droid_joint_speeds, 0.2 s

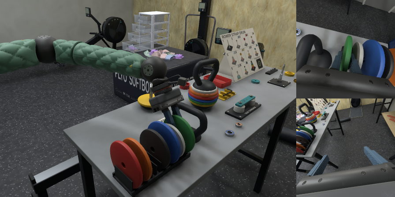R joints -21 49 67 121 -93 85 -16, 469 -738 214, 81 20 -56, 23 -97 -1, 110. L joints 90 15 -90 87 -77 56 -22, 794 -243 103, -1 -58 -81, -100 1 0, 24. Torso joints 532. Camera 302 -635 525, 60 66 -45, 74 -67 1

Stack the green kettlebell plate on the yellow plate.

[0.00, 0.00, 0.00, 0.00, 0.00, 0.00, 0.00, 0.00, 0.00, -0.01, 0.00, 0.00, 0.00, 0.00, 0.00, 1.00, 0.000]
